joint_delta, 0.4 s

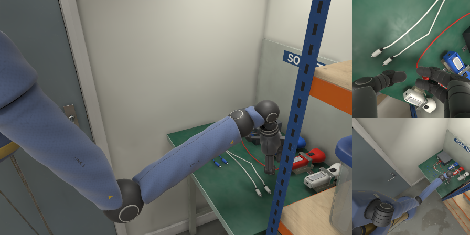R joints 17 11 27 91 19 -94 -52, 749 -662 81, 25 -15 -95, 96 11 24, 20, tips 0 -22 158, 15 20 160, -15 21 160. Torso joints 918. Base. Camera -77 -792 748, 71 49 -50, 54 -84 -5

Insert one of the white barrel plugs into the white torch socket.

R488520464501632467696501t500500500i500500500m500500500 B500500500
